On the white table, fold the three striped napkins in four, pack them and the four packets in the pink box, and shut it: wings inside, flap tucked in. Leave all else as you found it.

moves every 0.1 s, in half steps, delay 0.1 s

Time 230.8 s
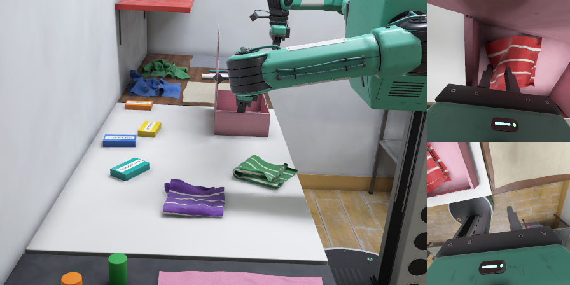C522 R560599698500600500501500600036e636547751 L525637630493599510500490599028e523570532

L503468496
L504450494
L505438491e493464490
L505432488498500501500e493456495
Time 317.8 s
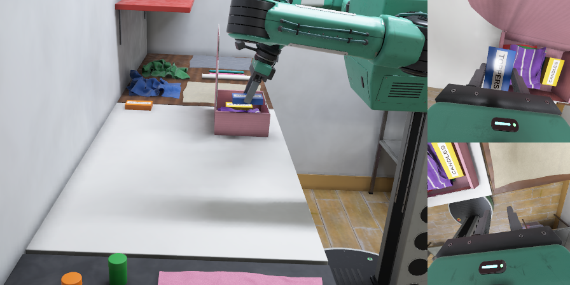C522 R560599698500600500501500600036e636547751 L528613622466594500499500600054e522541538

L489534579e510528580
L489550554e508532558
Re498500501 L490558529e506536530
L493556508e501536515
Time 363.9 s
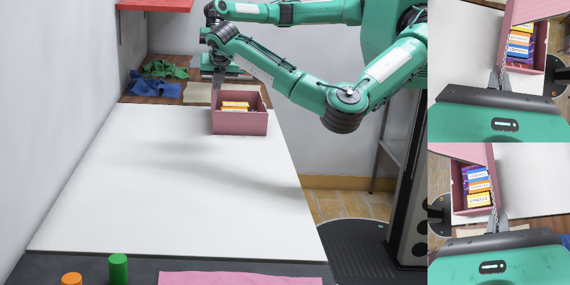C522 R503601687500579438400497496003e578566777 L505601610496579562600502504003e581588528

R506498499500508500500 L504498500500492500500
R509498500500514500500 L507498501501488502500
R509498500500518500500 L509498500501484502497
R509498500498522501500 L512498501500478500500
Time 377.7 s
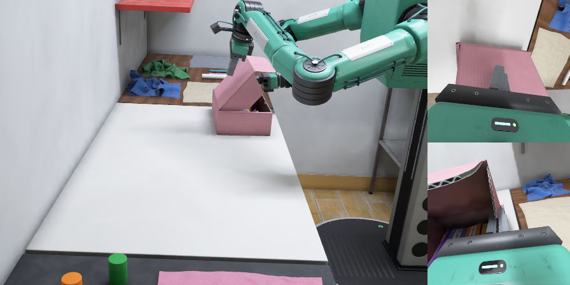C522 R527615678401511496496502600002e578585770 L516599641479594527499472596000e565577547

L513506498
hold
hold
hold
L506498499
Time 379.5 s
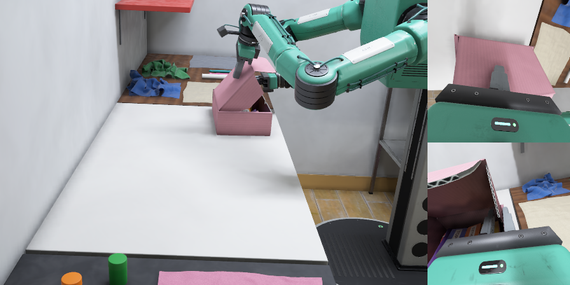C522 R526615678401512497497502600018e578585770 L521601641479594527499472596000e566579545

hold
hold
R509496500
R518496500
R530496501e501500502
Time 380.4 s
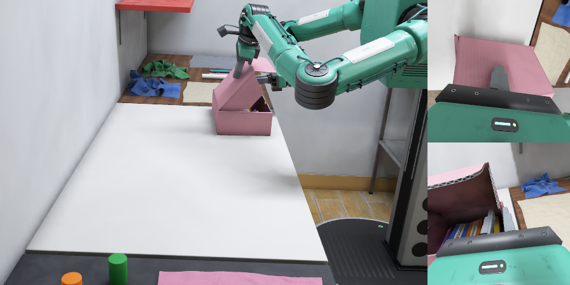C522 R535614679401512497497502600018e579586770 L521601641479594527499472596000e566579545

R539494499
R530494497501500502500
R521496497
R513498498
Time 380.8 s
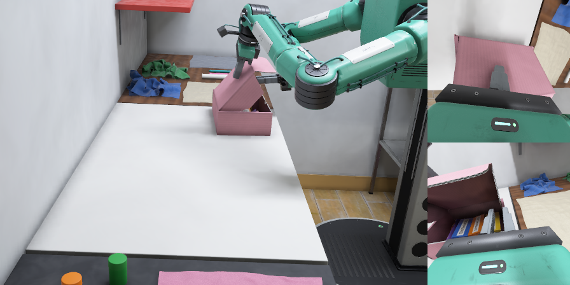C522 R543613678401512497497502600018e580588769 L521601641479594527499472596000e566579545

hold
R502498499
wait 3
R505498497500500500488
R508500494
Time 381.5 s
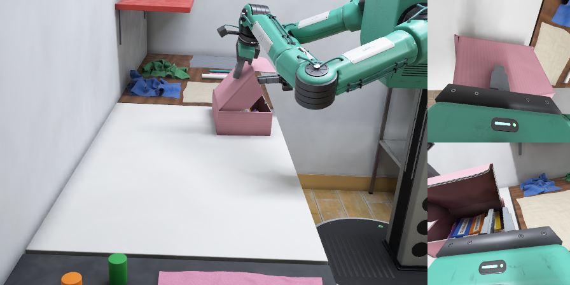C522 R544613678401512497497502600018e580589769 L521601641479594527499472596000e566579545

R512500488501500497500
R513498485501498497500
R518498482501498497500
R521498479500498496500e489508478
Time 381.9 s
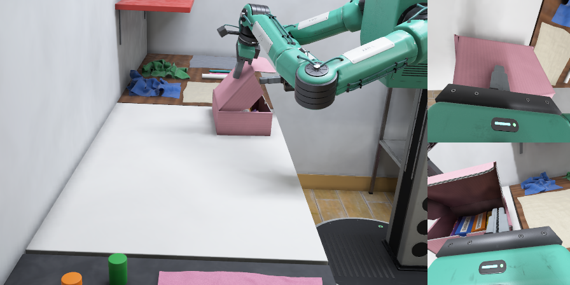C522 R546613675401513496496501600002e579591766 L521601641479594527499472596000e566579545

R522498476500498496500e491514478
R520498477500498496500e500522482
R521498479e510534484
R523496478501498497500e515540486
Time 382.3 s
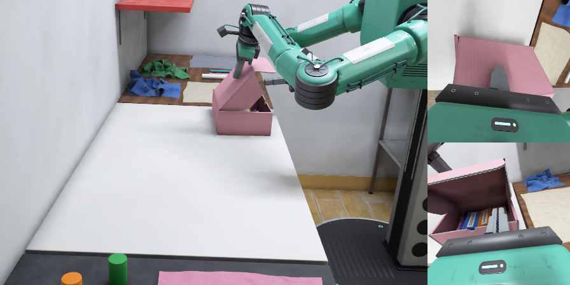C522 R550613671401516495495501600002e578594762 L521601641479594527499472596000e566579545

R523496478502498495500e514536484
R521496479503496492500e510528484
R520496477502496490500e507524483
R522496476500496491500e508526480
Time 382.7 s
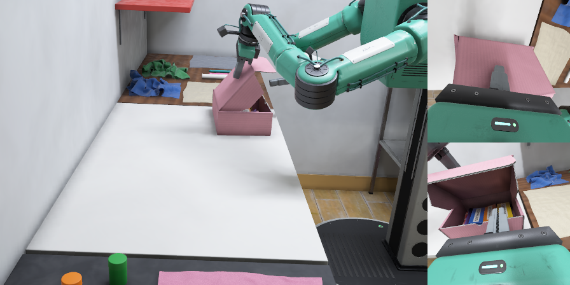C522 R554612666403521493493500600002e581603758 L521601641479594527499472596000e566579545

R521494479501496493500e514530482
R521492479503496492500e518536482
R520490477502496490500e515532480
R520490477500496491500e508524476
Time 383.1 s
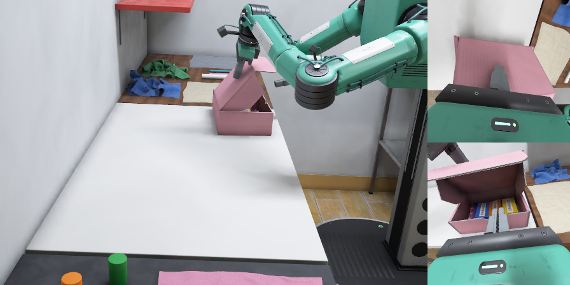C522 R558611662404527491490500600002e583609754 L521601641479594527499472596000e566579545

R515488477502496490500e498516477
R512486479503494488500e490506476 L503500501
R512482479503494488500e486500476 L504502500
R509480482500494487500e487496478 L509504500
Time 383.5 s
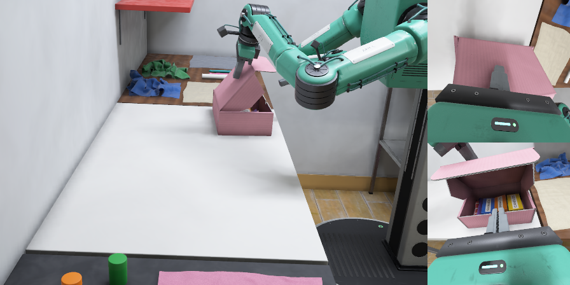C522 R561609657407535488487499599002e583612749 L521601641479594527499472596000e566579545

R508478485502494486500 L513508500
R505478491503492483500 L516512501
R499480494502494486500 L519516502
R493486499502496490500 L521518503
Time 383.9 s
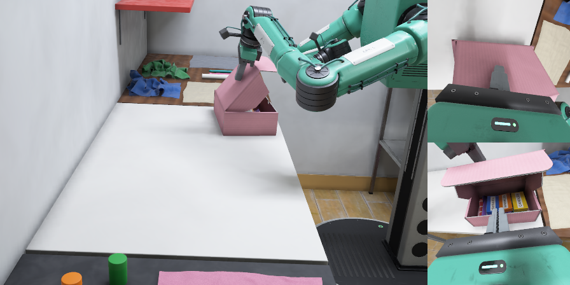C522 R562605654413546484481500598002e580612744 L523603641479594527499472596000e567581545

R484492499 L521520501
R476496501 L516518501
R476498501 L514514502
R480498501 L510510502
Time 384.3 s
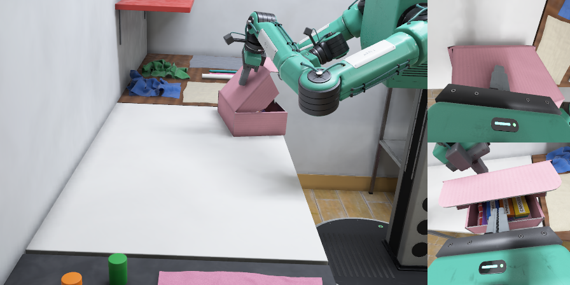C522 R559603653415550483480500598002e579610745 L526607641478594527499472596000e569583543

R487498502 L507506501
R492498502
Re497492508
hold
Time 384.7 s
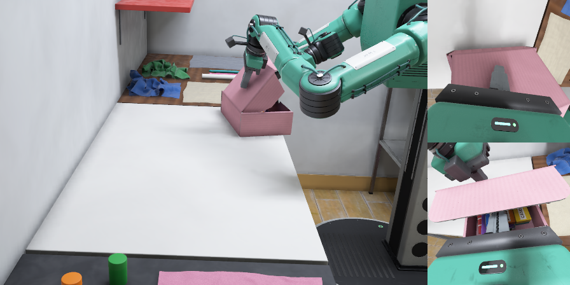C522 R555603653415550483480500598002e579609746 L527609641479594527499472596000e569584543

hold
hold
R502504499499500503540
R503510501497498508540
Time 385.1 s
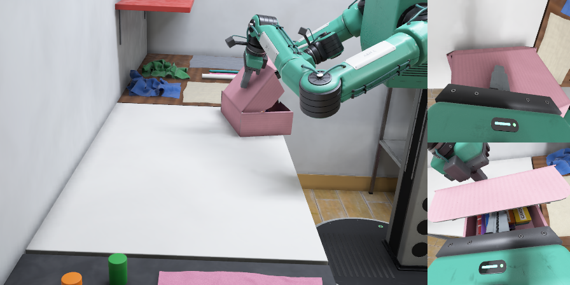C522 R555603653415549483480500598002e579608747 L527609641479594527499472596000e569584543

R505518502496498515540
R511524504495498518540
R513530505495500522525
R518532505495498527500e528514526
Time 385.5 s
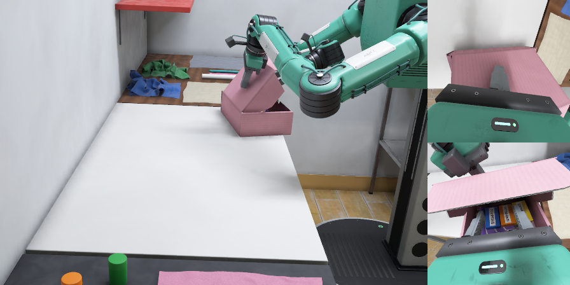C522 R556607654411541480479500598075e582610750 L527609641479594527499472596000e569584543

R526532503495498527500e527514524
R533534504495498522500e528518517
R537534502495498518500e528520513
R536536500497498512500e527520509
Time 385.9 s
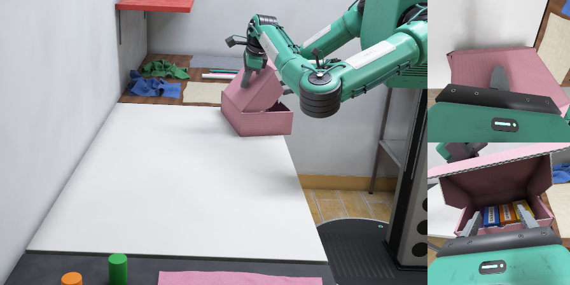C522 R561615655405522478478500598079e590615755 L527609641479594527499472596000e569584543

R530540501499500507500e523516506
R521544501499500503500e519514506
R504538498
R492532497
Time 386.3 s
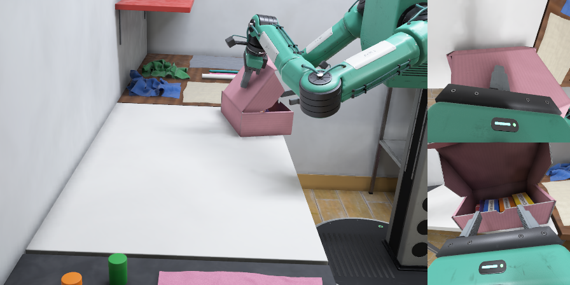C522 R566624655404517478477500597079e595619756 L527609641479594527499472596000e569584543

R488522497
R489514496
hold
R500500500
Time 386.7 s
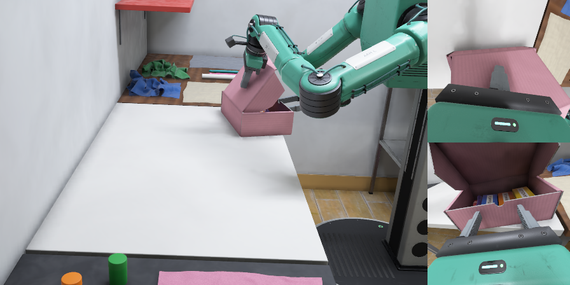C522 R564628654404517478477500597079e595619756 L527609641479594527499472596000e569584543

hold
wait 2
R499498498
R495498498
R493498499
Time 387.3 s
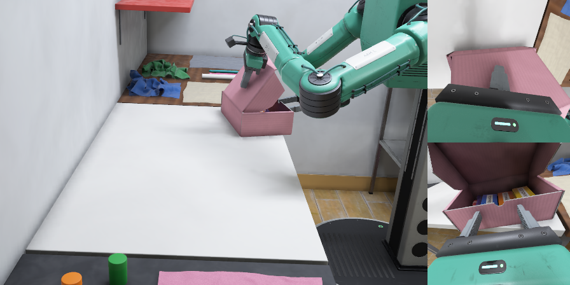C522 R563629654404517478477500597079e595619756 L527609641479594527499472596000e569584543

R492498497
R489498496500502500500
R489498496500506500500e489498487
R487498495e489498486
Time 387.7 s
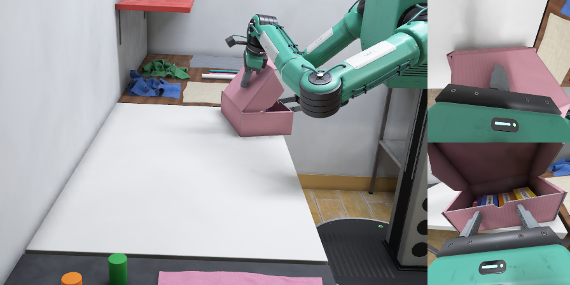C522 R562629653404517478478500598079e594619755 L527608641478594527499472596000e569584543

R487498495501506502500
R488500497501506502500
R489498496500506500500
R488498495
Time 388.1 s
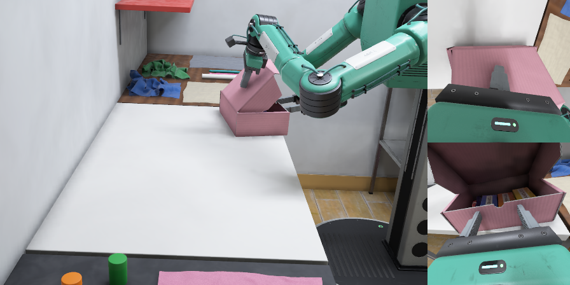C522 R560629653403517482481500598079e593619753 L527608641478594527499472596000e569584543

R487500495500506500500
R488500497500506500500
R490498498500506500500
R492498497
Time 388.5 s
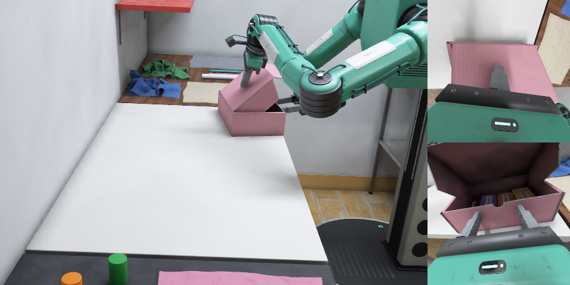C522 R557629652403517485485500599079e593620751 L527608641478594527499472596000e569584543

hold
R496500500500502500500
hold
L503502501
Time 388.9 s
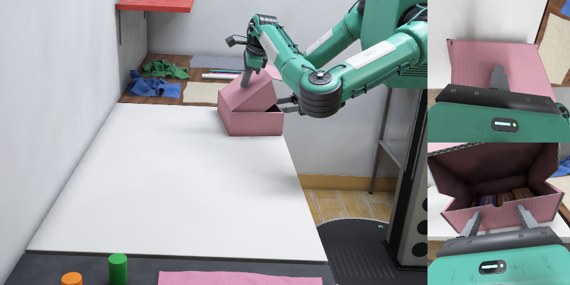C522 R556629651402517486486500599079e592621750 L527608641478594527499472596000e569584543

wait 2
R496498500
R493498499500502500500
R490498498500504500500
R489498496500506500500
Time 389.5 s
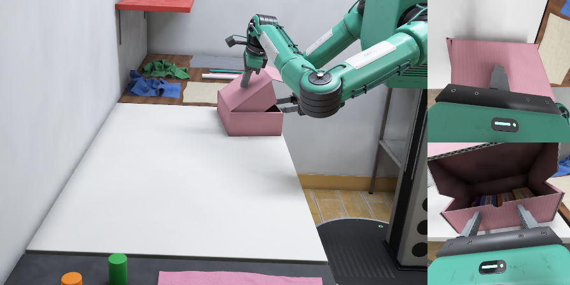C522 R556629651402517487487500599079e592621749 L527608641478594527499472596000e569584543

R489500496500506500500
R489498496500506500500
R488498497500506500500
R488498497500506500500
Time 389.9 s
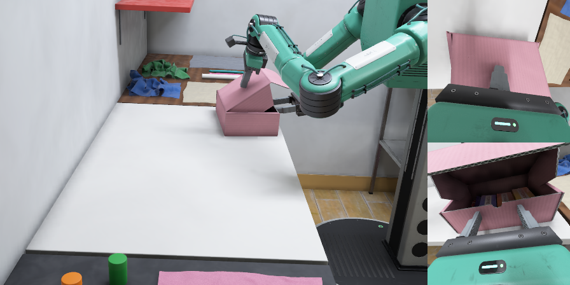C522 R554629650402517490490500600079e592622747 L527608641478594527499472596000e569584543

R488500497e490496489
R489500496500504500500
R489500496500506500500
R489498496
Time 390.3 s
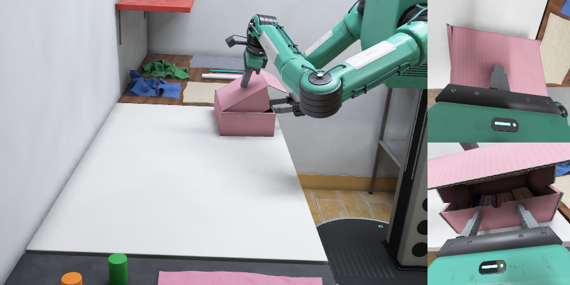C522 R551629649402517494494500600079e591622744 L527608641479594527499472596000e569584543

R490498498501504502500
R493498499
R496498500500502500500
hold
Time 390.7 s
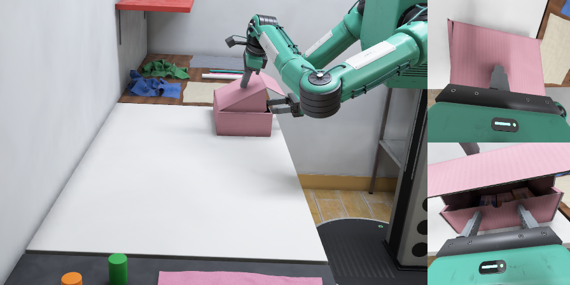C522 R550629648402517496495500600079e590622743 L527609641478594527499472596000e569584543

hold
R505498502500502500460
R512498503500502500460
R526496503500500500460
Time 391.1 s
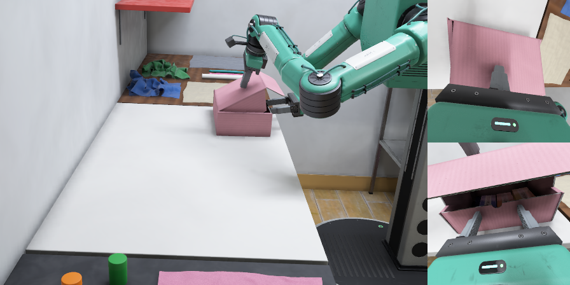C522 R550629649402517496496500600072e590622742 L527609641479594527499472596000e569584543

R535494503500500500460e522518500
R542490504500500500474e538530499
R546486504e548536499
R544476503e547534497
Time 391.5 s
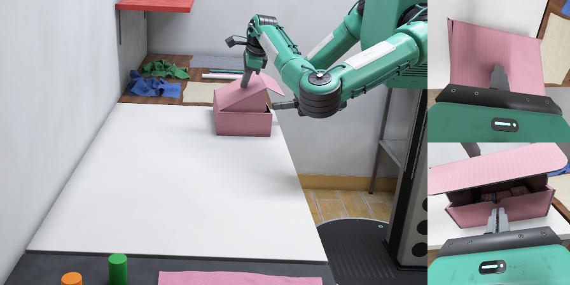C522 R556627649402518496496500600003e595626742 L527609641479594527499472596000e569584543

R538466504e544528494
R530458501500500500500e539526490
R521454501501500497500e535524485
R512452501500500496500e531522481
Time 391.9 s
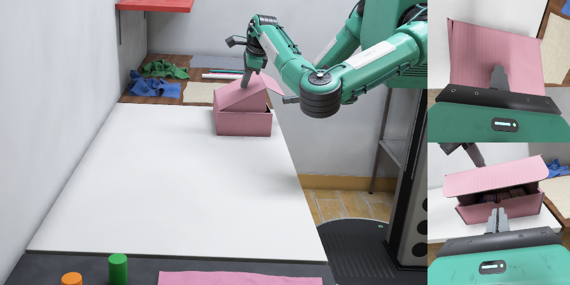C522 R564621650402518496496500600003e605633741 L527609641479594527499472596000e569584543

R507450501501498493500e527522478
R500452500501496488500e524520471
R494454501501496484500e522520463
R482462500501496479500e513516458
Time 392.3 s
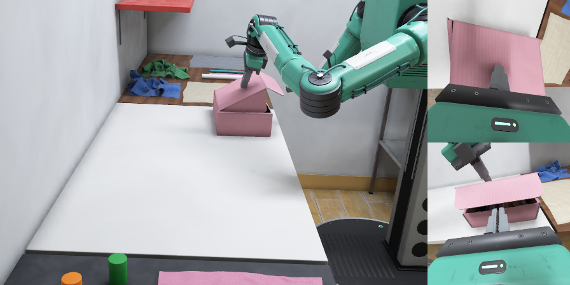C522 R565611650403524494494500600003e611638736 L527609641479594527499472596000e569584543

R473470500502494477500e492504461
R464474500501494479500
R460480500501496484500
R463490498502496486500
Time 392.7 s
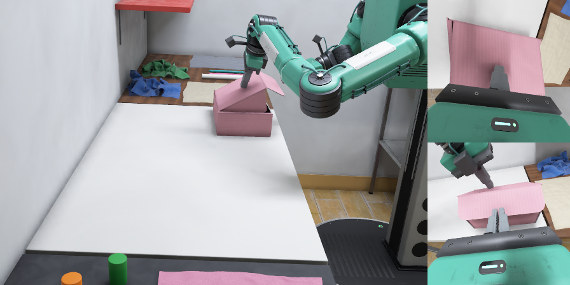C522 R560604650408539491490500599003e610639728 L527609641479594527499472596000e569584543

R472498498501498488500
R486508498
R494512501
hold
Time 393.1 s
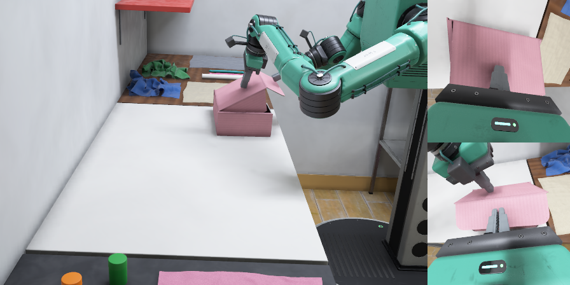C522 R553604649412547490488500599003e607638725 L527609641479594527499472596000e569584543

R503502501
hold
hold
R500502500
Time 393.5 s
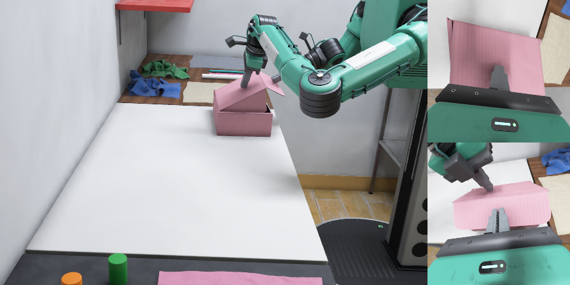C522 R553605649412547490488500599003e608638726 L527609641479594527499472596000e569584543

R499504498499500503500 L500498500
R501508497500500504500 L500496500
R501512497499500507500 L500496500
R499512498498502510500
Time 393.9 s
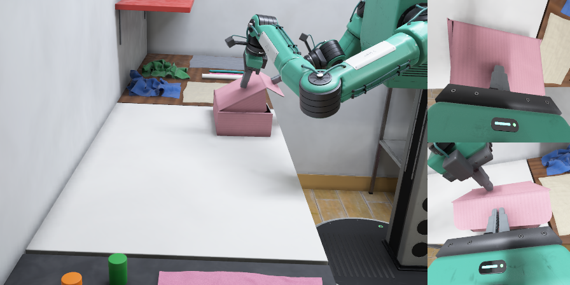C522 R553606649411545490489500599003e609639727 L527608641479594527499472596000e569584543

R498512501499502512500 L501496502
R498512501499502512500e504498522
R497512499499502512500e504496522 Le499494498
R496512500499502512500e507498519
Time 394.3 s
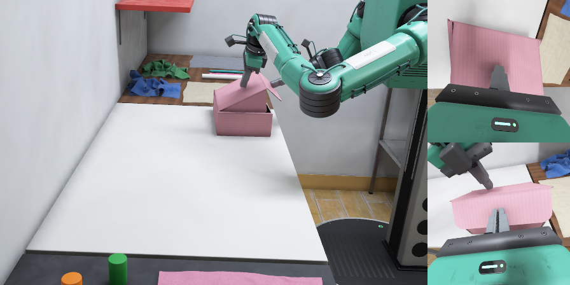C522 R552609649407537491490500600003e611639732 L527608641479594527499472596000e569583543

R496512500499502512500
R494512501499502512500
R493510499500502509500
R491508500499502507500
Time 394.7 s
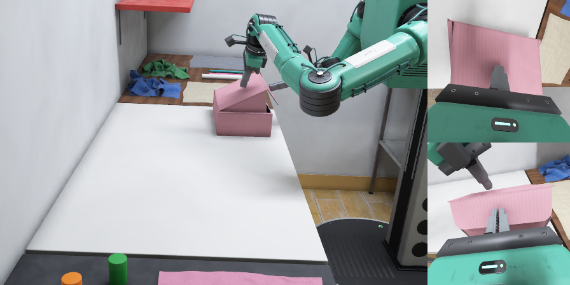C522 R551612648405529492492500600003e613639734 L527608641479594527499472596000e569583543

R494504501498500505500
hold
R500500500501500502500
hold
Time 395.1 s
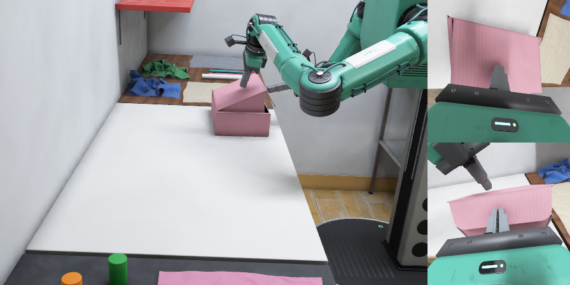C522 R549613648404526492492500600003e613639735 L527608641479594527499472596000e569583543

hold
L494502496
L485504492
R503496501 L475510490
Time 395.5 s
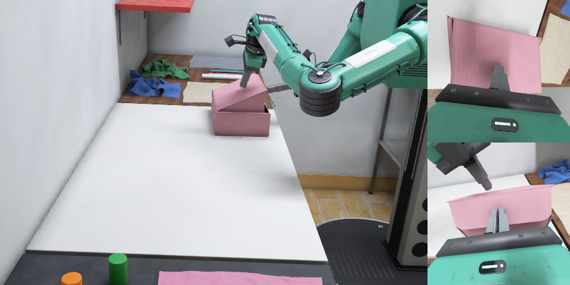C522 R549613648404525493492500600003e613639735 L526608641479594527499472596000e569583543

L469514491
R500494500499500503500 L465518492
R498492501 L467520496
R498492501 L475518499
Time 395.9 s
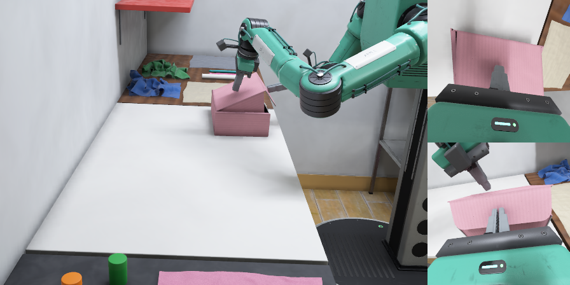C522 R549612648403525493493500600003e613639735 L520611639479594527498472596000e569584543

R498492501 L482512500
L491504500
hold
hold
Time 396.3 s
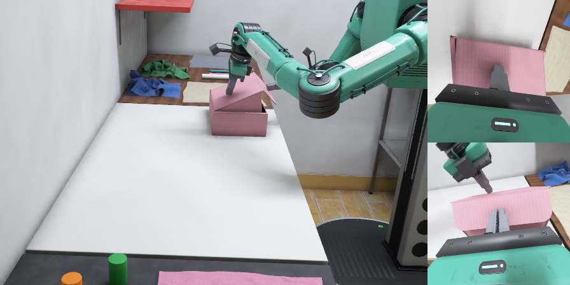C522 R549611648403524493492500600003e613639735 L515614639479594527499472596000e569585544

hold
L491502504
L479502508
L466504512
L459504516
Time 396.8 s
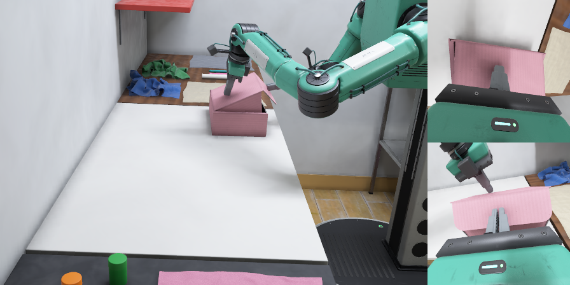C522 R549611648403524493492500600003e613639735 L513615640479594527498472596000e568585546

L457506517
L457510517
L457516517
L461522517e486496531
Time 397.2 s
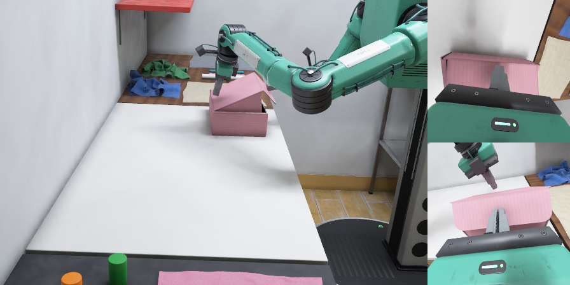C522 R549611648403524493492500600003e613639735 L503617643479594527498472596000e565584552

L471530514
L484536512
L500530509
L512518507
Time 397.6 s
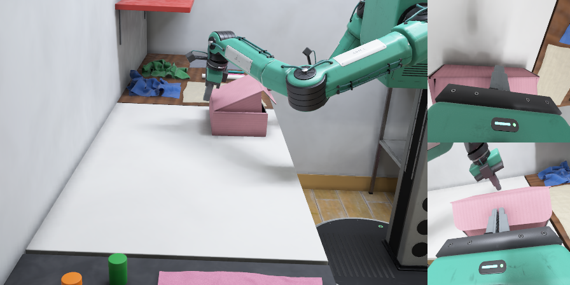C522 R549611648403524493492500600003e613639735 L496623646479594527499472596000e563585558

L512508503
hold
hold
hold
